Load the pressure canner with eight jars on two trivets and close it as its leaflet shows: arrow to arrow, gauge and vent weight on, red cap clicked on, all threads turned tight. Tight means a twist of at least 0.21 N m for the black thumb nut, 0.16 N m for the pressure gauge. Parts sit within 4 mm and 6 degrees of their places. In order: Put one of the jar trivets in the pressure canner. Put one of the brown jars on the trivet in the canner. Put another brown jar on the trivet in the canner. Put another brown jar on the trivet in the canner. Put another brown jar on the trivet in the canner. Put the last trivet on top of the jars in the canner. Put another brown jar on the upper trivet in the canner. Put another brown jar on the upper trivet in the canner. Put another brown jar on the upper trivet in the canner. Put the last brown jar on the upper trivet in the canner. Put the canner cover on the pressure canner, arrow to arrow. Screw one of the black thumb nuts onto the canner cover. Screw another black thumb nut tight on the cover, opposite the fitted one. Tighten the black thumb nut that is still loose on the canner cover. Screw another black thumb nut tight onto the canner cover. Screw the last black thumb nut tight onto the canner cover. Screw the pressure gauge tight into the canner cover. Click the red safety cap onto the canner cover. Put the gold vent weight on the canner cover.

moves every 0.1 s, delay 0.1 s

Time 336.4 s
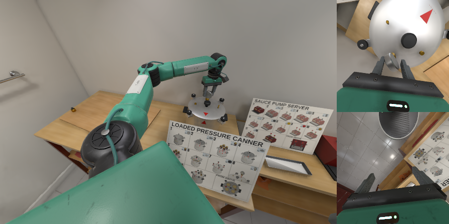C541 R592577246500600500445500584110e633535165 L564601412500600501400500501046e475555386 E557541

L499498499500541500500
L499498499500525500500
L500499499500511500500
hold
L499499498
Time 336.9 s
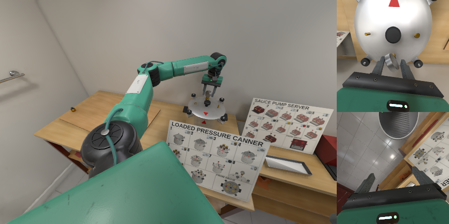C541 R592577246500600500445500584110e634535165 L564601412500600501409500542046e475555386 E557541

L499498498501500500500
hold
hold
L499499499500500500518
hold
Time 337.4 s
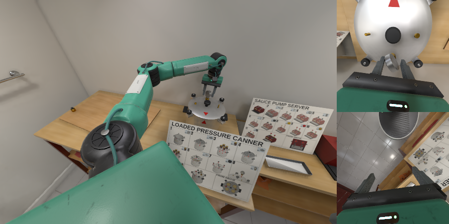C541 R592577246500600500445500584110e634535165 L564601412500600501410499543046e475555386 E557541

hold
hold
L500498499500498500500
L500498499500486500500
L500498498500471500500
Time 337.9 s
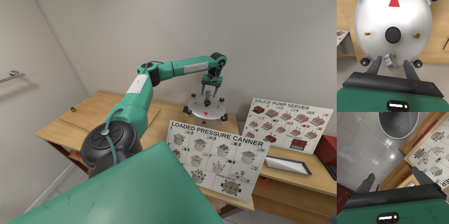C541 R592577246500600500445500584110e634535165 L564601412500600501406499535064e475555386 E557541

L499499498500458500500
L499499499500451500500
L499499499500447500500e504499500
L500499498500446499500
L500499498501446499500
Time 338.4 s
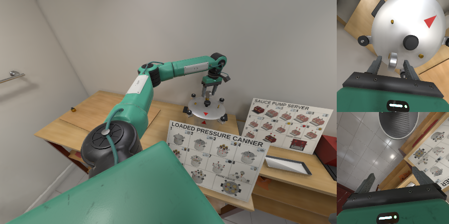C541 R592578246500600500445500584110e634536165 L564602412500600501413500450064e475556386 E557541

L499499499500447500500
L500498499500447500500
Re500502501 L500499499500446499500e503498500
L499499498501446499500
L499498498501446500500
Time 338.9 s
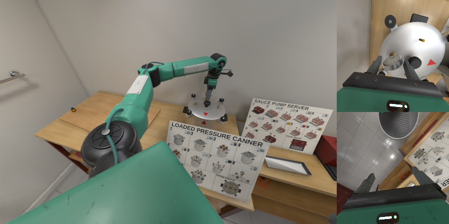C541 R592577246500600500445500584110e634535165 L564601412500600501494501400064e475556386 E557541

L499498499500447500500
L500499499500446499500
L500499499500446499500
L499499498500449500500
L499498498500461500500
